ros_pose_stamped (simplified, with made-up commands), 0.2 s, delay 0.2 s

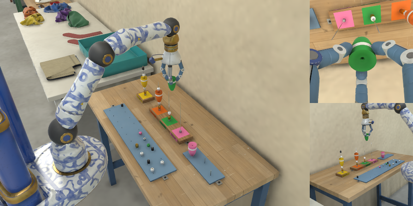R 580 -102 293, 0 0 -100, 83 55 0, 31, tips 0 -22 147, 21 12 146, -21 13 146. Base. Camera -287 -910 979, 56 60 -57, 71 -71 -5
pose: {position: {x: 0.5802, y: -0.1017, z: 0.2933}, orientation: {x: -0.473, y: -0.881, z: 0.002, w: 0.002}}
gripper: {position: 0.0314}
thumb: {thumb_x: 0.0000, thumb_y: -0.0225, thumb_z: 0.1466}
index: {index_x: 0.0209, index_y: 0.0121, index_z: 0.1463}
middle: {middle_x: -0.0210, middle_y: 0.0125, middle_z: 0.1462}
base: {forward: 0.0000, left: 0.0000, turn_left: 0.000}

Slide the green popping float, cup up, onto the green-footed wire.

pose: {position: {x: 0.5950, y: -0.0642, z: 0.2895}, orientation: {x: -0.475, y: -0.880, z: -0.003, w: 0.000}}
gripper: {position: 0.0160}
thumb: {thumb_x: 0.0000, thumb_y: -0.0154, thumb_z: 0.1442}
index: {index_x: 0.0117, index_y: 0.0062, index_z: 0.1421}
middle: {middle_x: -0.0121, middle_y: 0.0075, middle_z: 0.1429}
base: {forward: -0.0002, left: -0.0002, turn_left: 0.000}
